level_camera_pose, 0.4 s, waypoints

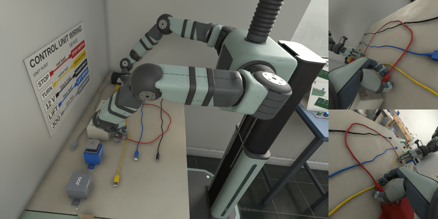R -121 646 867, 0 100 1, 15 1 -99, 24, tips 13 21 104, 20 57 105, 5 58 105, -8 34 55. L -124 648 604, -2 100 0, -33 -1 -94, 24, tips 13 -21 104, 20 -57 105, 5 -58 105, -8 -34 55. Base. Camera 660, 7 61 79, 99 -11 0
R470662467500600501515501401024t500500500i500500500m500500500r500500500 L469662401498600500467499406024t500500500i500500500m500500500r500500500 B500500500

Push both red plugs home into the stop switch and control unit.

R470662467500600501515501401022t500502500i500498500m500497500 L469662401498600500467499406020t500496500i500502501m500503500r500500499
